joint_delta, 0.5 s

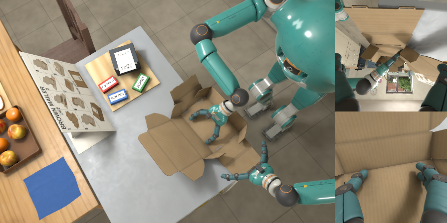R joints 115 38 -82 104 -138 89 7, 607 -5 801, 70 -8 -71, -7 -100 4, 109, tips 0 -61 146, 12 62 147, -12 67 145. L joints 112 87 -88 91 -26 58 8, 556 201 868, 3 -79 -61, 100 4 0, 126, tips 0 102 126, 12 -102 129, -12 -102 129. Torso joints 327. Base. Camera 850 293 2018, -13 -34 -93, -84 54 -8

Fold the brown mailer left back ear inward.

R491494493490503494501499t500498500i500499500m500494502 L493347473340519599436500t500501499i500501500m500501500 B500500500
